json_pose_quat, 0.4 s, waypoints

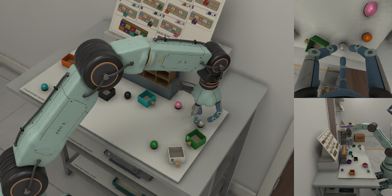R 514 -247 859, 1 0 -100, 99 -14 1, 35, tips 0 -25 147, 22 13 147, -22 13 147. Base. Camera -250 -589 1732, 57 43 -70, 63 -78 3
{"arm": {"position": [0.514, -0.247, 0.859], "rotation": [0.005, 0.756, 0.654, 0.002], "gripper": 0.035, "thumb": [0.000, -0.025, 0.147], "index": [0.022, 0.013, 0.147], "middle": [-0.022, 0.013, 0.147]}, "base": [0.000, 0.000, 0.000]}

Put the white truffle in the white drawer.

{"arm": {"position": [0.513, -0.245, 0.842], "rotation": [0.006, 0.756, 0.654, 0.003], "gripper": 0.025, "thumb": [0.000, -0.020, 0.147], "index": [0.018, 0.010, 0.147], "middle": [-0.017, 0.010, 0.147]}}
